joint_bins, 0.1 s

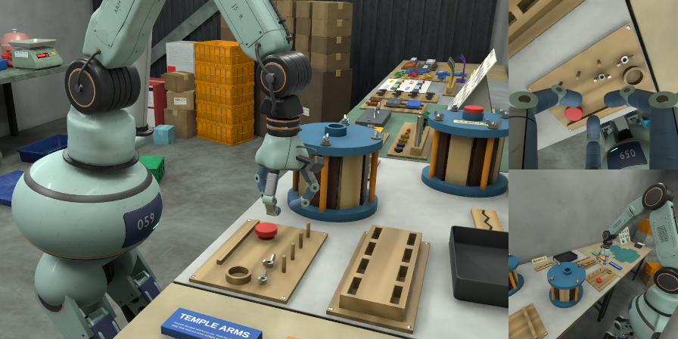R joints 9 19 116 3 37 139, 406 -69 123, -1 0 -100, -87 -49 1, 31, tips 0 -24 133, 20 12 132, -20 12 132. Torso joints 270. Base. Camera 698 -905 516, -36 87 -33, 92 38 0

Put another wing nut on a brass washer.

136 134 126 130 125 142 57 128 128 128 128 128 128 128 128 128 128 128 128 128
